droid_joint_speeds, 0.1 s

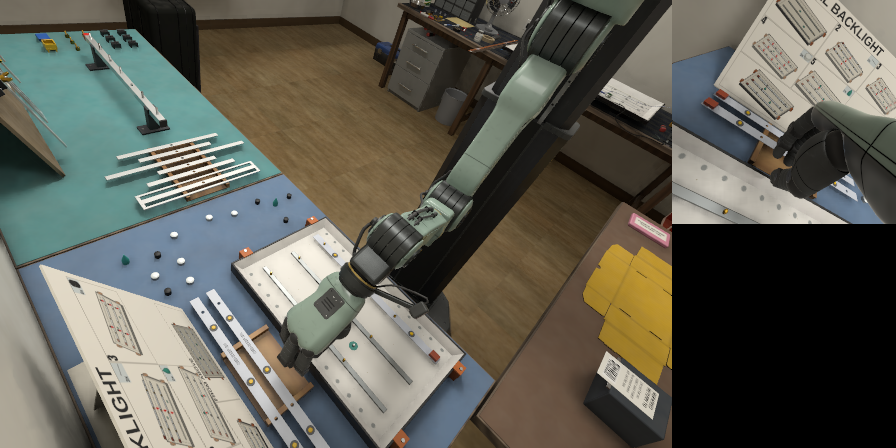R joints -1 21 96 -7 -78 10, 717 9 864, 4 -1 -100, 98 -17 4, 14, tips 19 39 149, 31 73 150, 8 73 150, -13 48 80. Torso joints 622. Base. Camera 975 104 1469, -63 -32 -70, -63 74 23

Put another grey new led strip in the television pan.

[0.04, 0.37, -0.62, 0.02, 0.26, 0.00, 0.88, 0.000, 0.000, 0.000, 0.000, 0.000, 0.000, 0.000, 0.000, 0.000, 0.000, 0.000, 0.000, 0.000, 0.000, 0.000, 0.00]
